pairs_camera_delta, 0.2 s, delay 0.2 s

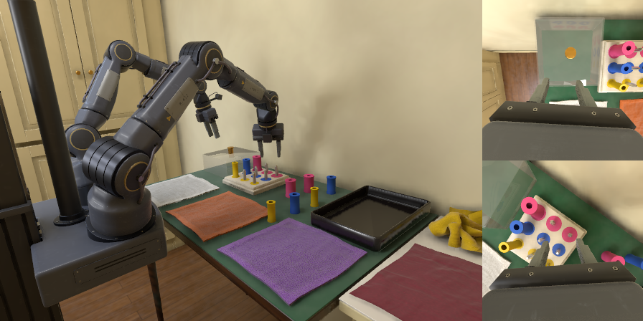R 112 -27 1142, 13 81 57, 98 0 -22, 54. L -122 -116 1329, 28 88 39, 53 19 -82, 53. Base. Camera 412, -7 -96 -27

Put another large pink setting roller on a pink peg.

R: position x=+34 y=+22 z=-74 rotation rx=-0.1 ry=+0.0 rz=+0.0 | base forward=+0 left=+0 turn_left=+0.0
